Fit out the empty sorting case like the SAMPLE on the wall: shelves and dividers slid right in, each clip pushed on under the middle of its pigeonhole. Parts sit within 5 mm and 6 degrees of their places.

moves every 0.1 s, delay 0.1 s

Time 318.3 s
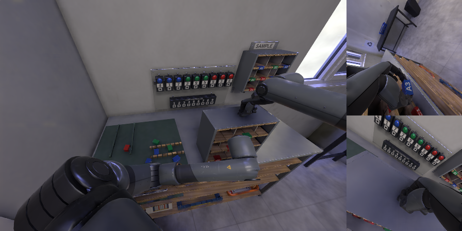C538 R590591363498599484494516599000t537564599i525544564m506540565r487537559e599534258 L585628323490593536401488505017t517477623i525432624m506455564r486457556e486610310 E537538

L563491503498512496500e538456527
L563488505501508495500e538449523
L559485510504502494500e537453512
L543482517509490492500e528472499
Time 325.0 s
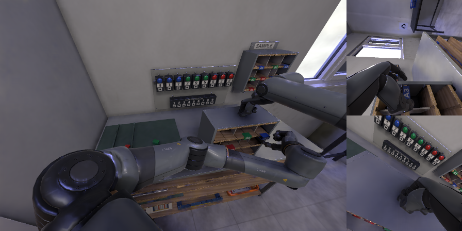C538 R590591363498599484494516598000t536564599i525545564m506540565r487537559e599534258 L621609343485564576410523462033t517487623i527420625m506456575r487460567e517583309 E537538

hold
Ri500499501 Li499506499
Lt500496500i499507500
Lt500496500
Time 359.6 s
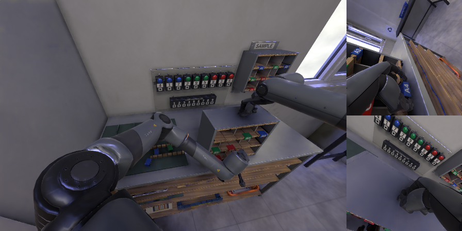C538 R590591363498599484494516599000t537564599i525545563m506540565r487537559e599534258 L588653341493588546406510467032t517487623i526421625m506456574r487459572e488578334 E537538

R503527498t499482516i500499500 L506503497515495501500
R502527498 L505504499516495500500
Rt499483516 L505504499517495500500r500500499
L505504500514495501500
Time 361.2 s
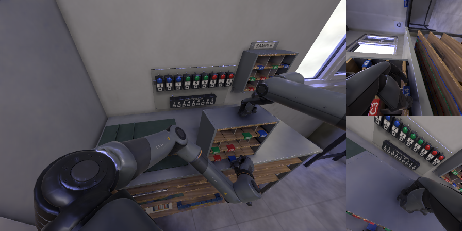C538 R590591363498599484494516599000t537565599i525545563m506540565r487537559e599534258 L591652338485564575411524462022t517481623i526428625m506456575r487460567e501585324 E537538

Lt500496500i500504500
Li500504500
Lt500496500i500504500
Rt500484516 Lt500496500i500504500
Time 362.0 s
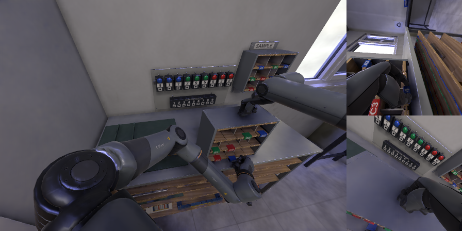C538 R590591363498599484494516599000t537565599i525545563m506540565r487537559e599534258 L591652338485564575411524462009t517472623i525438625m506456574r487460567e501585324 E537538

Lt500496500i500504500
Lt500496500i500504500
Lt500496500
Lt500496500i500502500
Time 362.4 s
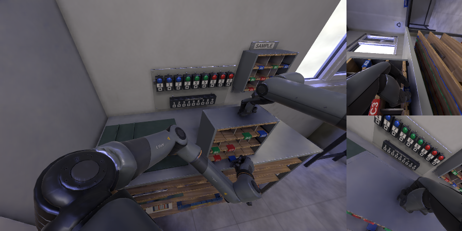C538 R590591363498599484494516599000t537565600i525545563m506540565r487537559e599534258 L591652338485564575411524462002t517468623i524442625m506456574r487460567e501585324 E537538

Lt499500500
Lt500496499i499505499m500500499r500500499
Lt500499500i500501500m500500501r500500499
L502503504t501497499i500503499m500501500
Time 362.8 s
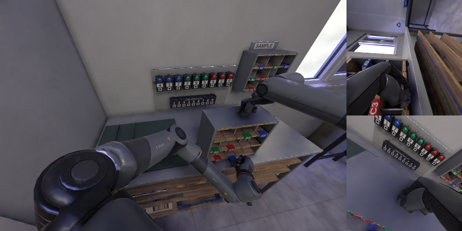C538 R590591363498599484494516599000t537565600i525545563m506540565r487537559e599534258 L591652338485564575411524462000t517464623i524446624m506456574r487460566e501585324 E537538

L502503506t501492498i500507497m500500498r500500498
Rt500483515 L501503510t500500501i500498501m500500501r500500501
L500503513m500500501r500500501
L500503515500500501500
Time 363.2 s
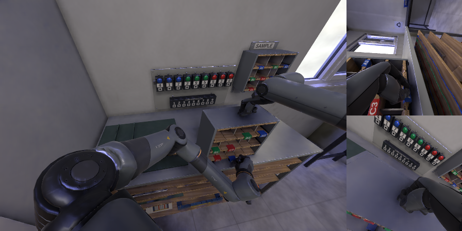C538 R590591363498599484494516599000t537565599i525545563m506540565r487537559e599534258 L591652340486565575410524462000t518462623i524447624m506456575r487460566e500585325 E537538

L499503519i500496501
L498503521t497502500
L497503523t496502500i500496501e496494505
Rt500482516 L498504522
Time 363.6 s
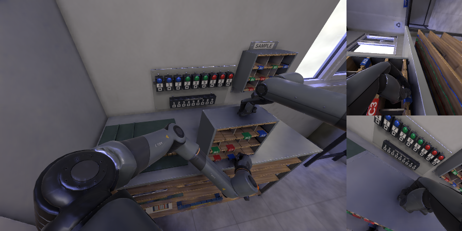C538 R589591363498599484494516599000t537565599i525545563m506540565r487537559e598534259 L590652344486565575410523463000t519463623i524446624m506457575r487460567e499584326 E537538

L498505520t495502500i500496501
L498505517
Lt495501500i500494501
Rt500481517
hold
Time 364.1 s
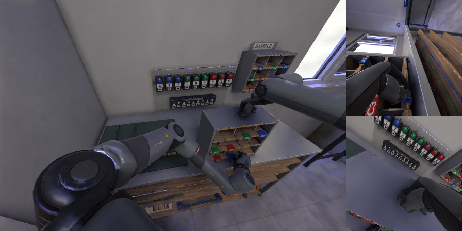C538 R589591363498599484494516599000t537565599i525545563m506540565r487537559e598534259 L590652345486565575410523463000t519464623i524445624m506457575r487460567e499583327 E537538

Lt496500500i500496501
L499503513t499494498i500503499m500500498r500500499
Rt500480517 L500502506t499489497i499509497m500500497r500500497
L497498494t499492497i500506498
L493494478t498506500i501492501m500500499r500500499
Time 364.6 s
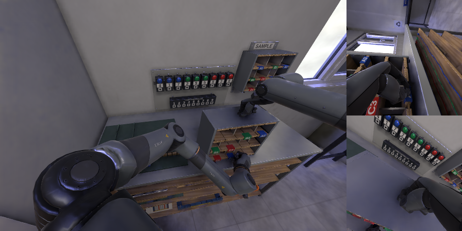C538 R590591363498599484494516599000t537565599i525545563m506540565r487537559e598534259 L589651344485564575411523462000t518460623i524448623m506456573r487460565e499583326 E537538

Rt499481516 L479495471499501501500t499521501i502479502m500500502r500500502e491497508
R502526498t499482516 L461497477499501502500t499525502i502476502r500500503
R502526498 L448497485499501503500t500519501
L443498488499500503500e464495517
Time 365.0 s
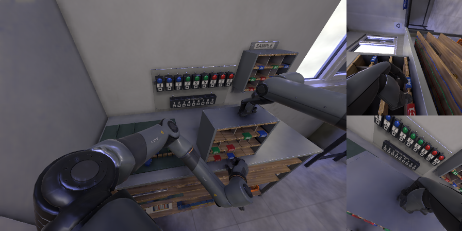C538 R590591363498599484494516599000t537564600i525545563m506540565r487537559e598534258 L576648332485564575410522463021t517479624i526427625m506457574r487460566e494582330 E537538

L442498492499499503500e464493515
Rt500483516 L442497497498498504500e462491514
L442496504498497504500e459488513
L442495511498496504500e456486510
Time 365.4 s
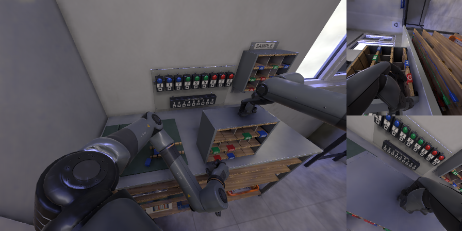C538 R590591363498599484494516598000t536564600i525545563m506540565r487537559e599534258 L550645328482565574409518462029t517485624i526423625m506456574r487460567e477579337 E537538

R502526498 L443495518497494504500e452482508
L445494524497492504500e451478505
Rt500483516 L446495527497491503500e451475501
L447496528497489502500e453475496
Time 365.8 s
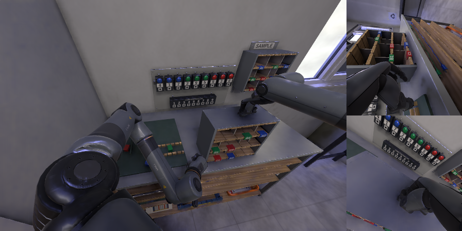C538 R590591363498599484494516599000t537564600i525545563m506540565r487537559e599534258 L524642335473567569412512454029t517485624i526423625m506456574r487460567e456571341 E537538

L448497528497486500500e455478491
Rt500484515 L447499526497483499500e456480488
L446501524497481498500e458481485
L445502524497480496500e463478483
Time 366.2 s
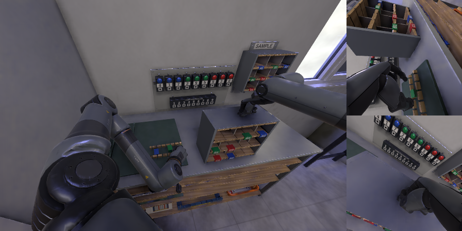C538 R590591363498599484494516599000t537565600i525545563m506540565r487537559e599534258 L500640345460570558425511435029t517485624i526423625m506456574r487460567e436560337 E537538

L445502524497479495500
L445503523497478495500
L444504522497477495500
L445504521497477494500
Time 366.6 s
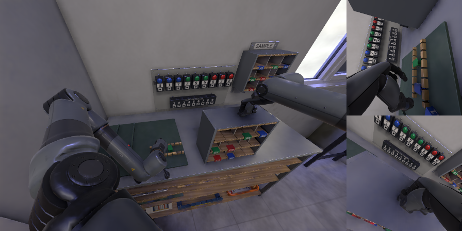C538 R590591363498599484494516599000t537565600i525545563m506540565r487537559e599534258 L474641353449576540451513414029t517485624i526423625m506456574r487460567e419550328 E537538

L445504521497477494500
Ri500499500 L444504521497476494500
L443504521497476494500
L444504521497476493500
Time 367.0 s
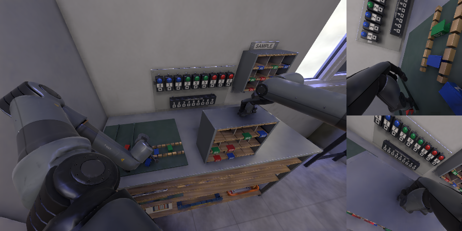C538 R590591363498599484494516599000t537565600i525545563m506540565r487537559e599534258 L448642360447583518486512402029t517485624i526423625m506456574r487460567e410541318 E537538

L452504518498479494500
L466503514499485496500
Rt500485515 L482503509499491498500
L494502505
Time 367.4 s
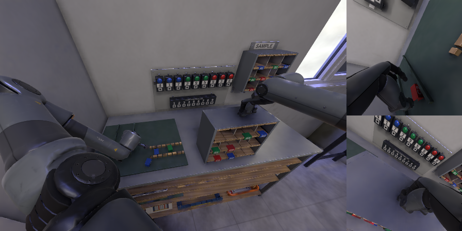C538 R590591363498599484494516599000t537565600i525545563m506540565r487537559e599534258 L428643365452588501516509402029t517485624i526423625m506456574r487460567e406534310 E537538

hold
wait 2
L503502504
Rt500485514
L502505504
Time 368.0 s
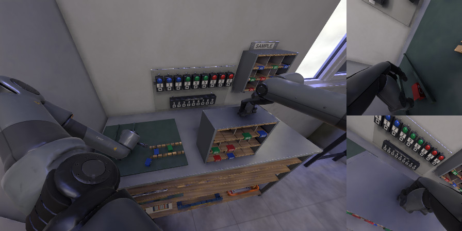C538 R590591363498599484494516599000t537565600i525545563m506540565r487537559e599534258 L428643365452588501516509402029t517485624i526423625m506456574r487460567e406534310 E537538

L502509503499499501500
L502513503499498501500
L502516503
L502517503
